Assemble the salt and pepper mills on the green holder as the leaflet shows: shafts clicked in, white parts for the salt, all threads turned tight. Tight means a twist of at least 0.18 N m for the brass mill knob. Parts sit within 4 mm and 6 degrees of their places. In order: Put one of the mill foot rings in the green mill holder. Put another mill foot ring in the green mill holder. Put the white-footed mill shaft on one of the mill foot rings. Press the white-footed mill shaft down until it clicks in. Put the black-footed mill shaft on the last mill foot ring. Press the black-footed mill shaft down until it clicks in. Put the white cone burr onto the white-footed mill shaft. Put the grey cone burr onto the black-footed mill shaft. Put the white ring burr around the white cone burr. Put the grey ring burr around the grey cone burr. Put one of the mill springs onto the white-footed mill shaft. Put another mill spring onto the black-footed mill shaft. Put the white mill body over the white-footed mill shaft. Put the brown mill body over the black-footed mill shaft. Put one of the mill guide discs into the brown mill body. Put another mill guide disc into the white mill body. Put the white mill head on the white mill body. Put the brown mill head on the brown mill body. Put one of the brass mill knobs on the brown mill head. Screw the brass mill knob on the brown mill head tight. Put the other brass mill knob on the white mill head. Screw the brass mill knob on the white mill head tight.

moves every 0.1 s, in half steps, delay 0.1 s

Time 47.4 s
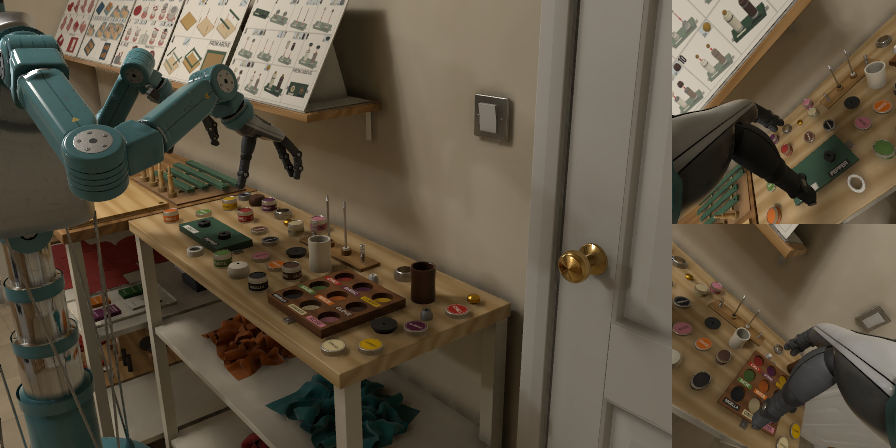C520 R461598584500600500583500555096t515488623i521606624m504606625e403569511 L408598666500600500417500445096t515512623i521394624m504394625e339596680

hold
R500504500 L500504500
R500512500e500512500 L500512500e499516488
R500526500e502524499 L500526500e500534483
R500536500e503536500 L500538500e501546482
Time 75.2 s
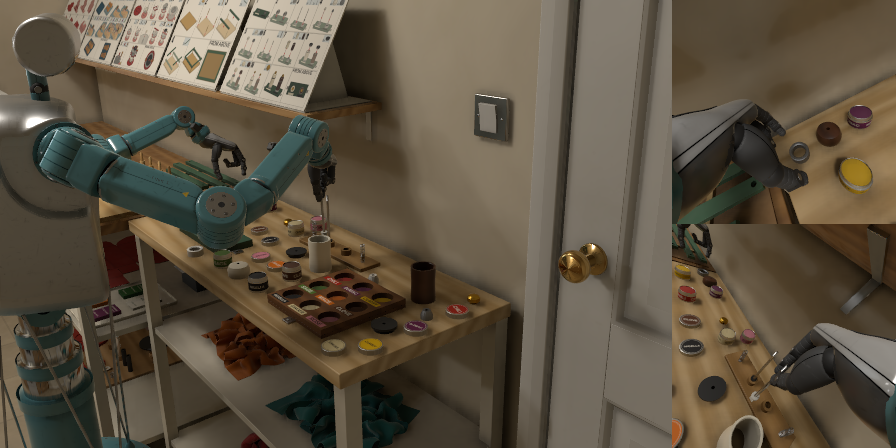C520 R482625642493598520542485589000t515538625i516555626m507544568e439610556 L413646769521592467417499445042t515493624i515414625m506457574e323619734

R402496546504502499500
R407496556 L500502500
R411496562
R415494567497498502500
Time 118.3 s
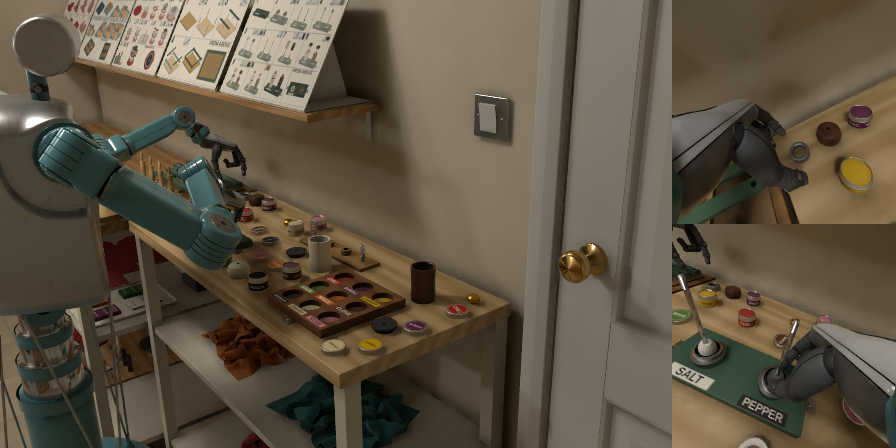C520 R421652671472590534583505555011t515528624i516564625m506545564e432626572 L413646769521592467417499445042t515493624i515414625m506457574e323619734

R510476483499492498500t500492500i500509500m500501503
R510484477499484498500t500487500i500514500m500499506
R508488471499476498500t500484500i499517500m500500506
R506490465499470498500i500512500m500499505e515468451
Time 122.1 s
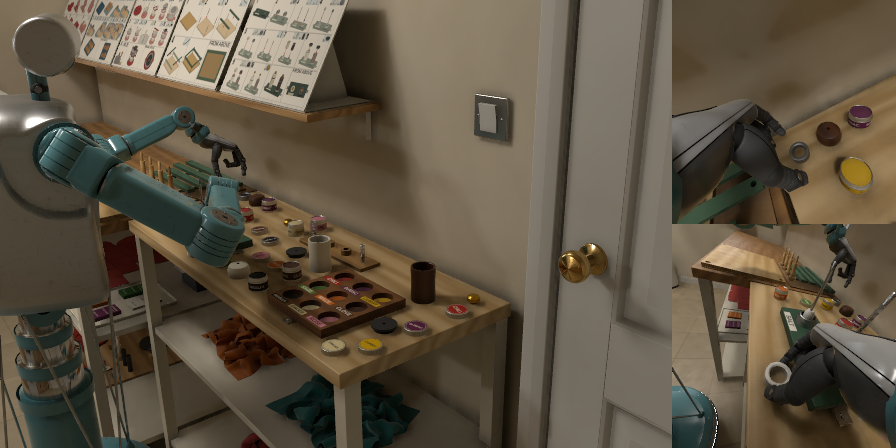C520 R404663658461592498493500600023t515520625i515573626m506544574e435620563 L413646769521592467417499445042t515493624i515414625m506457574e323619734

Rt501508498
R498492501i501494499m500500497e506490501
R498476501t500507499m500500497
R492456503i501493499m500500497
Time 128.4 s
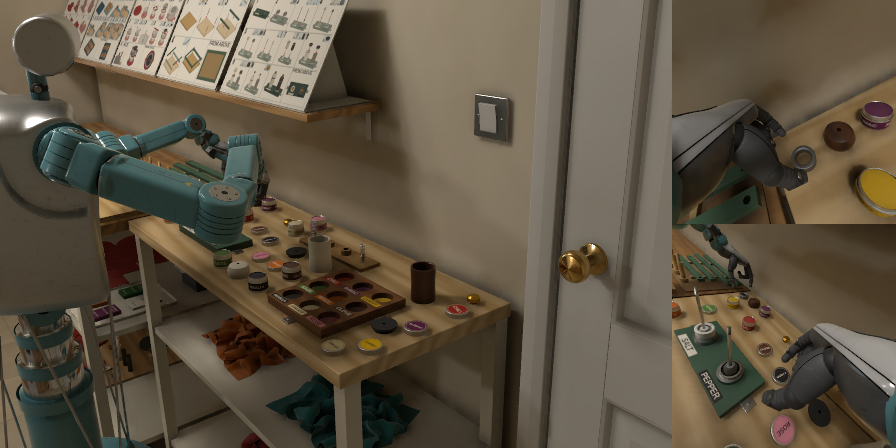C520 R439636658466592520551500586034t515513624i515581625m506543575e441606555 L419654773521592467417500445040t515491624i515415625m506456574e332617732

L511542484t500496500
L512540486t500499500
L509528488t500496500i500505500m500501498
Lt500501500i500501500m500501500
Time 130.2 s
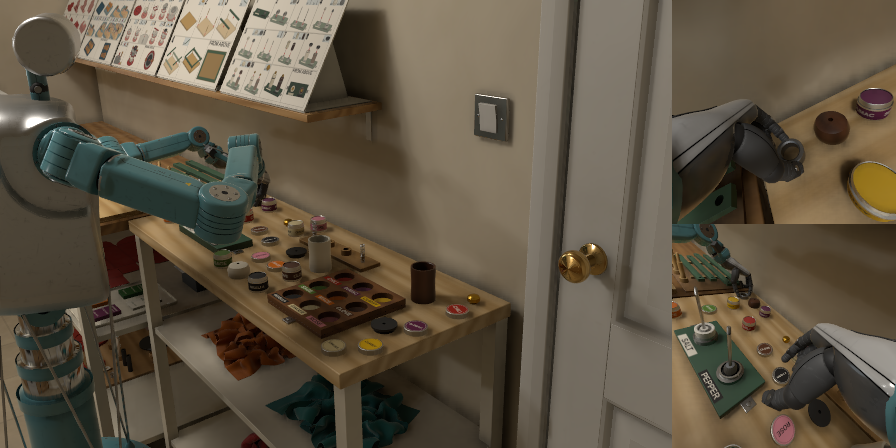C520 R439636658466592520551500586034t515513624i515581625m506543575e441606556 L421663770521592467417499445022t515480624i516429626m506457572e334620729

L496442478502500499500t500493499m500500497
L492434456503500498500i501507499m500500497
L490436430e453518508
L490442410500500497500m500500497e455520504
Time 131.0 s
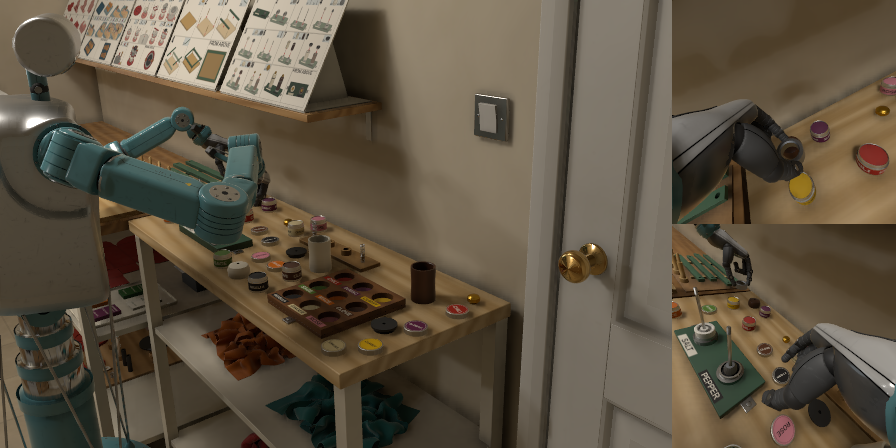C520 R439636658466592520551500586034t515513624i515581625m506543575e441606556 L419640745524592470416504446021t515479624i515429626m506457566e322625731

L504460392499514498500
L504462392498514501500
L504462392498516501500
L506462392498516501500
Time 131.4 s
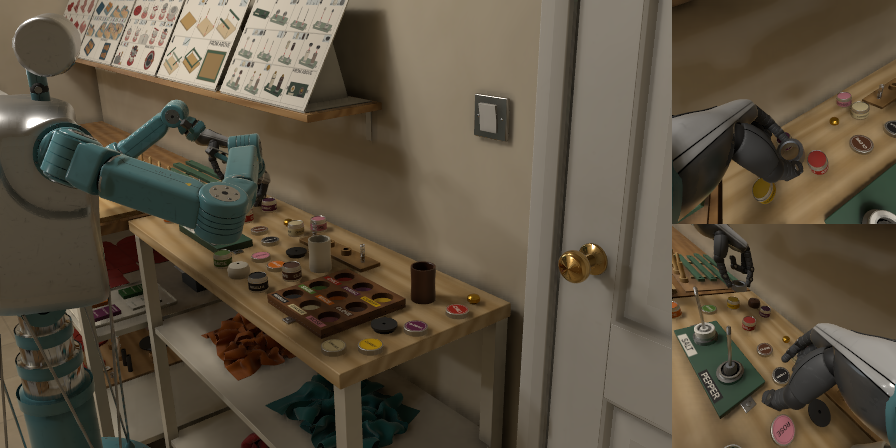C520 R439636658466592520551500586034t515513624i515581625m506543575e441606556 L419632722521592468411504454022t515479624i515429626m506456564e324627728

L505464391498516504500
L505464391498514504500
L505468391498514504500
L504472392498514504500
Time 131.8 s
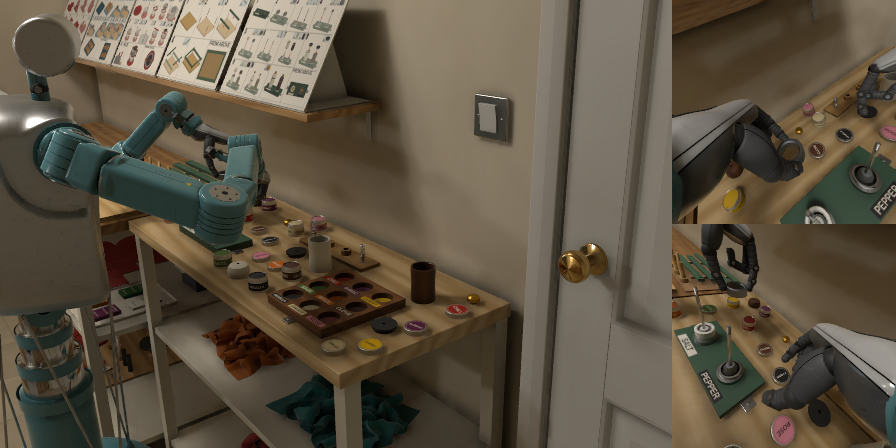C520 R439636658466592520551500586034t515513624i515581625m506543575e441606556 L420625699516592465407502464022t515479624i515429626m506456564e335626725

L501480402498512504500
L499488416498508501500
L497502440
L497512462498502501500
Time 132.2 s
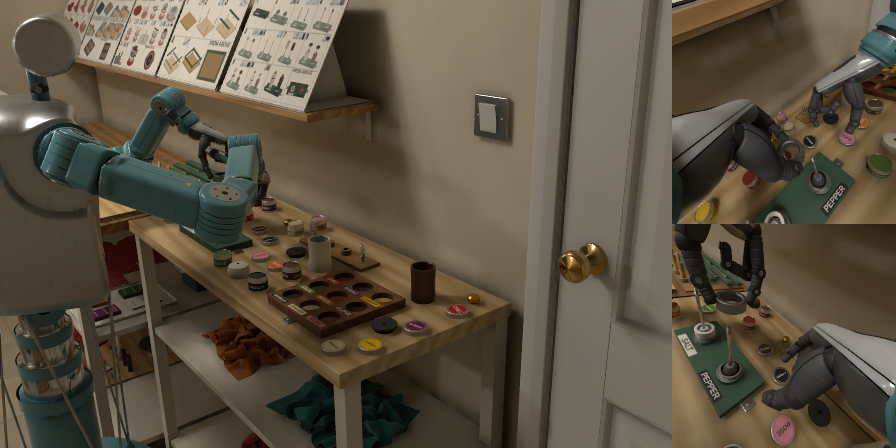C520 R439636658466592520551500586034t515513624i515581625m506543575e441606556 L420620678511592463404500471022t515479624i515429626m506456564e345625718

L498512481
hold
hold
hold
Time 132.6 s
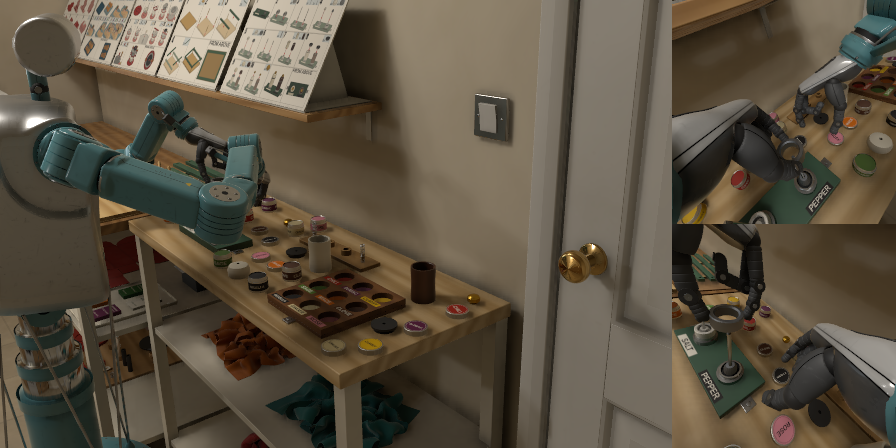C520 R439636658466592520551500586034t515513624i515581625m506543575e441606556 L420622673510592462404499472022t515479624i515429626m506456564e346626716

L501514502
L502530503
L501546502
L500556500
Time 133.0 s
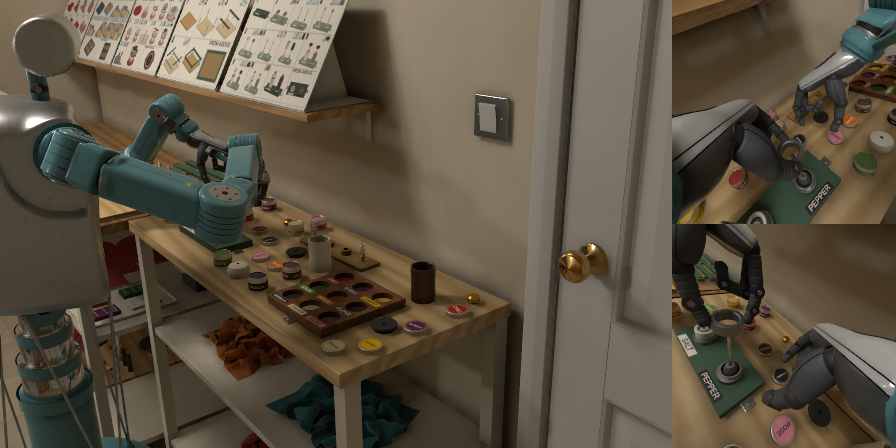C520 R439636658466592520551500586034t515513624i515581625m506543575e441606556 L420625673510592462404499472022t515479624i515429626m506456564e345628715

L500570500
L500576500
L500572500
L500560500
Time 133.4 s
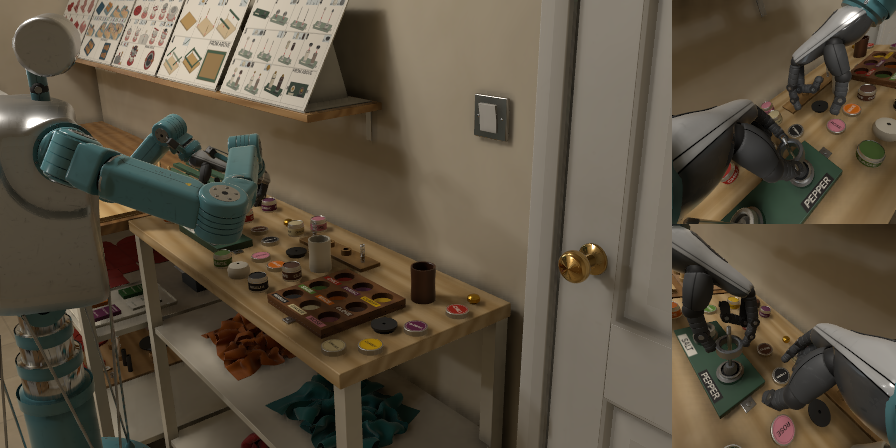C520 R439636658466592520551500586034t515513624i515581625m506543575e441606556 L420639673510592462404499472022t515479624i515429626m506456564e338634714

L500546500
L500534500
L500524500
L500518500
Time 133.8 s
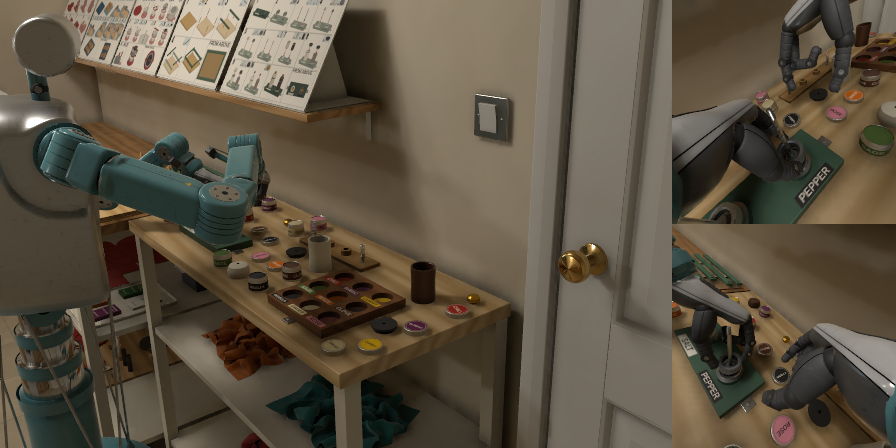C520 R439636658466592520551500586034t515513624i515581625m506543575e441606556 L420650673510592462404499472022t515479624i515429626m506456564e333638712

L498512501
hold
L500500500
hold
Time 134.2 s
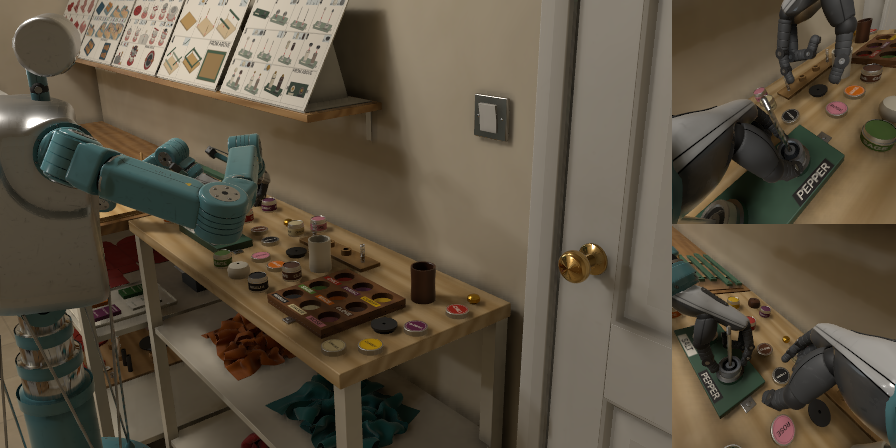C520 R439636658466592520551500586034t515513624i515581625m506543575e441606556 L420652673510592462404499472022t515479624i515429626m506456564e331639712

hold
Rt500506500i500494500 L500498500t500497499i500504499
Rt500510500i500490500 Lt500499500i500501500
Rt500504500i500496500m500500499 Lt500501500i500499500
Ri500499500m500501500 L501494502t500501500i500498500
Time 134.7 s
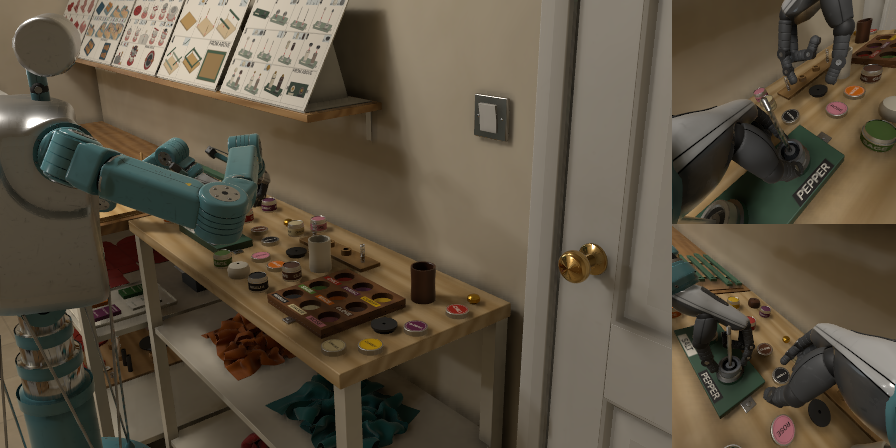C520 R439636658466592520551500586024t515519625i515574625m506543575e441606556 L420652673510592462404499472023t515480624i515428626m506456564e331639712

Rt500503500i500497500m500501500 L499480508t500502500i500497500
Rt500503499i500495499 L497464520t500503500i500497500
Rt500502500i500498500 L503458538t500508500i500492500m500501504
R503500500t500501500i500499500 L511462554503502500500t500505500m500500506
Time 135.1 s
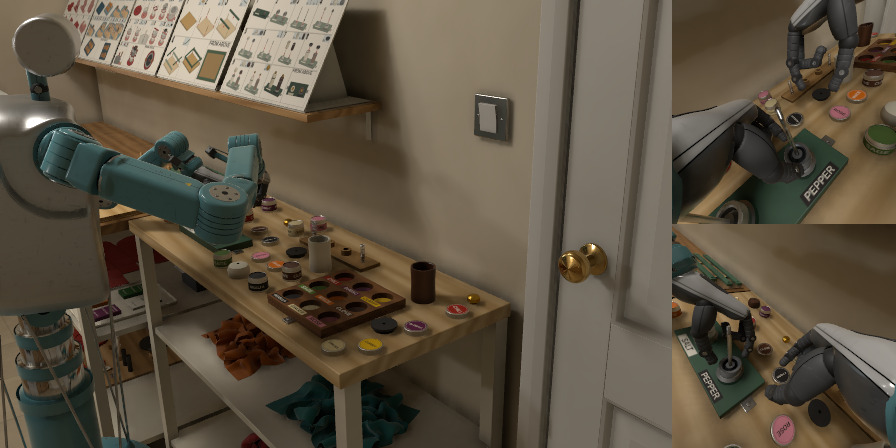C520 R439636658466592520551500586021t515522624i515571625m506544574e441606556 L420647676510592462404499472028t515483624i515425626m506456564e332638714

R514502502t501505499i501495499m500499498 L517474575506504501500m500500506
R531506504t500501500i500499500m500499500 L522484592508504501500m500500506
R550512510t500504499i500496499m500500499e504494512 L520494603511506502500
R566520515t500499501i500502501m500500501 L517504605513506500500m500500503
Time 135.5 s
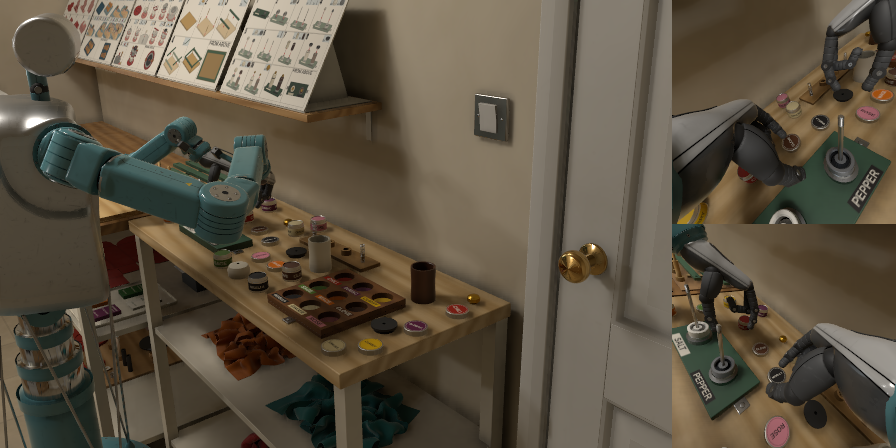C520 R444637659466592520551500586017t515524624i515569625m506543573e441606556 L424642693509594466403500475034t514487624i515419626m506456572e333632720

R580526520t500502500i500498500 L511514604514506499500
R590530522t500499501i500502501 L508518604514506499500
R597528525t500499500 L506520604514508499500
R597524525 L503520603514508499500
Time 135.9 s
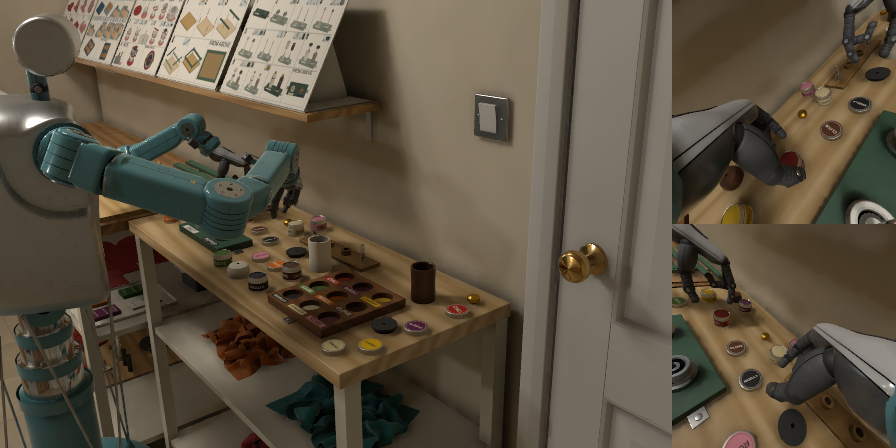C520 R461643663466592520550500586017t515524624i515570626m506543574e442606563 L426645715507597475402502480035t514487624i515419626m506456574e331626726

R590520517 L498518604513506500500
R580516510 L498514604511506502500
R563512507 L502502599510506503500
R545512503 L506490591506504505500
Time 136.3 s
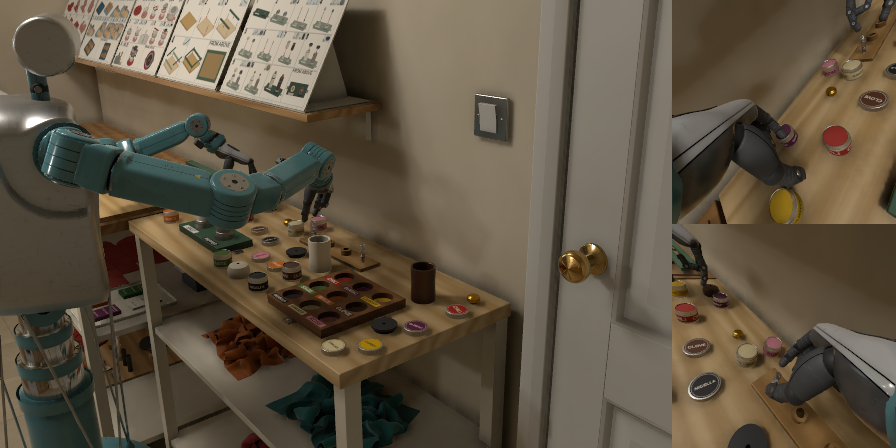C520 R479646667466592520550500586018t515523624i515570626m506543574e442606576 L426649737505598483401503485035t514487624i515419626m506456574e330621730

R526508501 L507484572
L508486554
L503492530501500502500
hold
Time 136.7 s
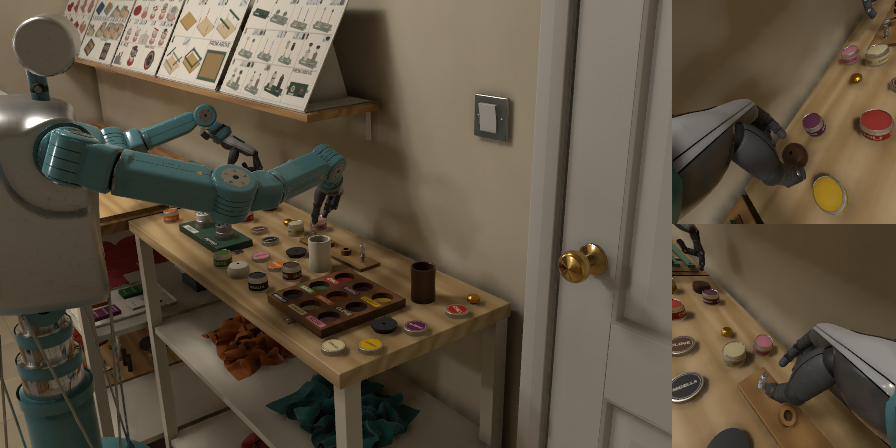C520 R483648667466592520551500586018t515523624i515570626m506543574e442605582 L427646752503599485401501486035t514487624i515419626m506456574e336614732

L500500500
hold
hold
R494516505t500505500i500494500
R488532507
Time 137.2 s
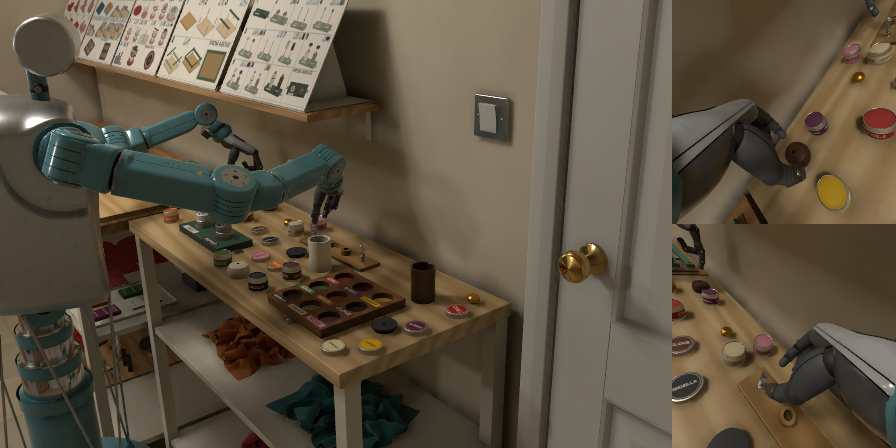C520 R483648667467592520551500586018t515523624i515570626m506543574e442605582 L427646752502599485401500486035t514487624i515419626m506456574e337613732

R484542509
R486540511t500504499i500495498m500500499
R487534510t500501500i500500499m500500501
R492524506
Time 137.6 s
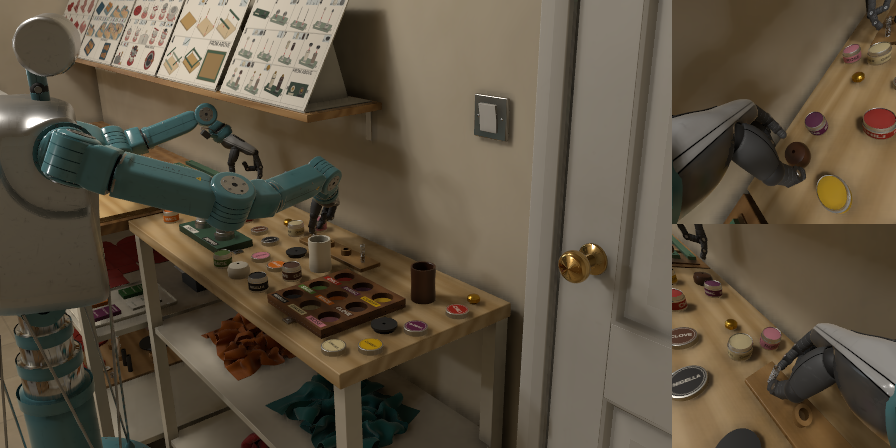C520 R480656669466592520551500586009t515529624i516563625m506543574e440609582 L427646752502599485401500486035t514487624i515419626m506456574e336613732

R494514502m500500501
hold
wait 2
Rt500505500i500497501
R503500500
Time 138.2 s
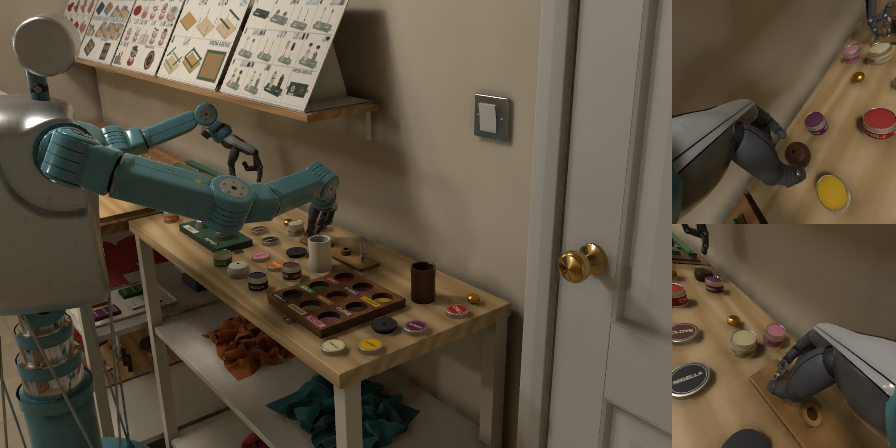C520 R479659670466592520551500586010t515529624i516565625m507543575e440611583 L427646752502599485401500486035t514487624i515419626m506456574e336613732

Rt500505500i500496500
R500500500t500504500i500494500
Rt500504500i501494500
Rt500504500i501494500
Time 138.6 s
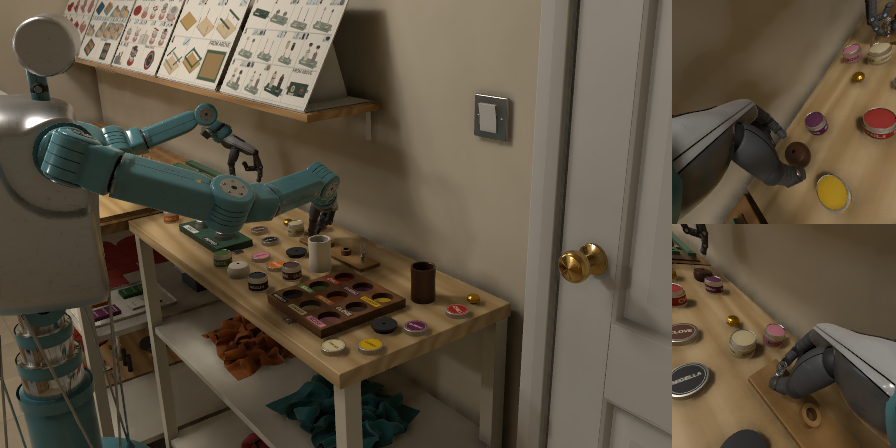C520 R479659670466592520551500586003t515534624i516561626m507543575e440611583 L427646752502599485401500486035t514487624i515419626m506456574e336613732

Rt500502499i500497499m500500499
Rt500505498i500494498m500500497
R500502500
R500498500t500507498i501494498m500500497
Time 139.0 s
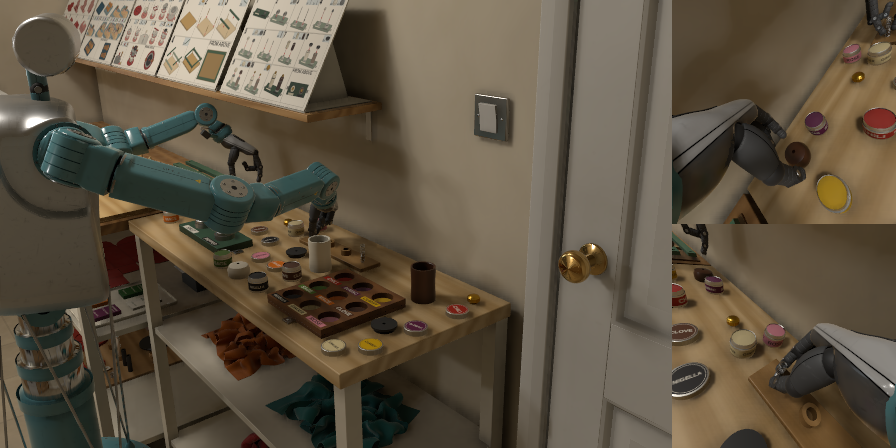C520 R479659670466592520551500586001t515535624i516558626m507543574e440611583 L427646752502599485401500486035t514487624i515419626m506456574e336613732

R500484500m500500497
R500468500
R498460501t501506499m500500497e511478492
R496462501
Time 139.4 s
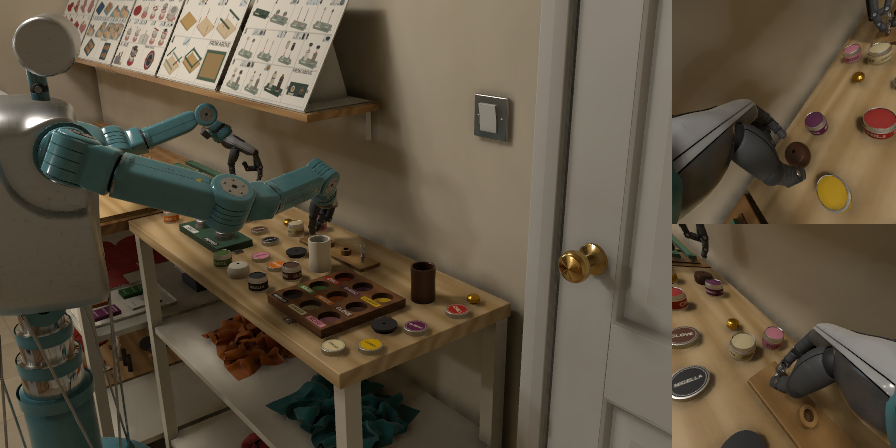C520 R479656670467592520551500586000t515535624i516558626m507544570e440610582 L427646752502599485401500486035t514487624i515419626m506456574e336613732

R482472506m500500497
R461484512
R437488520
R421484525
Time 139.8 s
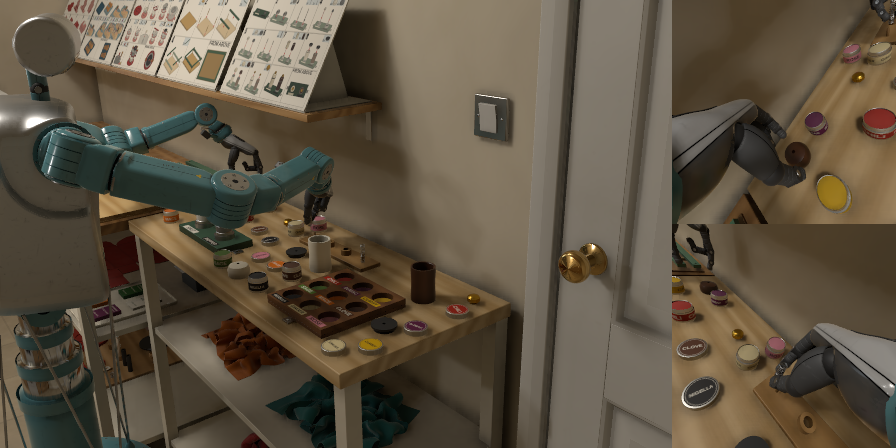C520 R475650671467592520551500586000t515535625i516557626m507544567e442607579 L427646752502599485401500486035t514487624i515419626m506456574e336613732

R409474532
R404464535
R404458535
R407454536
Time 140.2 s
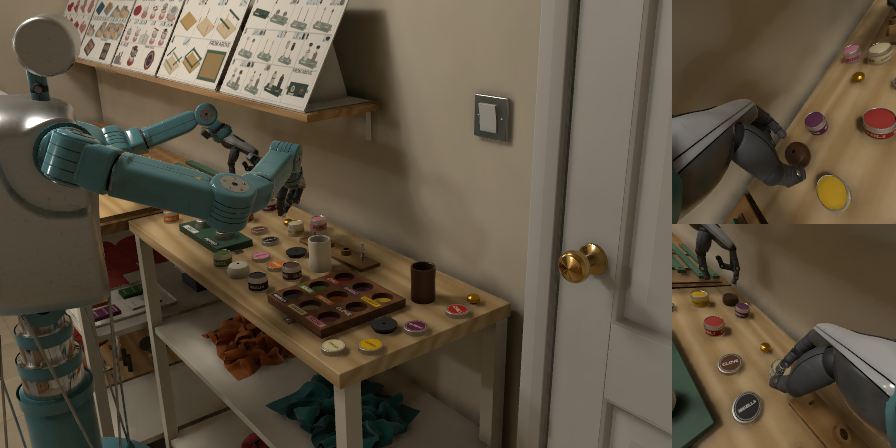C520 R457644677467592520551500586000t515535625i516558626m507544567e442608577 L427646752502599485401500486035t514487624i515419626m506456574e336613732

R407450536e503480528
R409446536
R411444538 L500500500
R411446538
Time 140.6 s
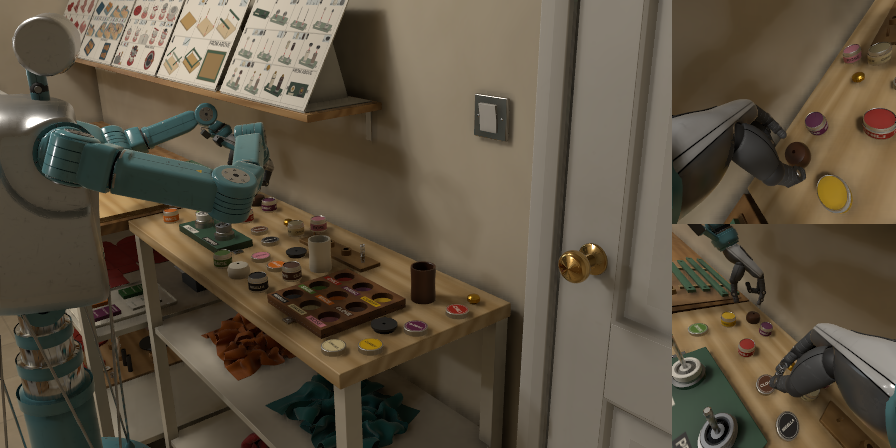C520 R437634684467592520551500586000t515535625i516558626m507544567e442604582 L427646752502599485401500486035t514487624i515419626m506456574e336613732

R409448536
R408454534
R413466534
R422482529t502506498
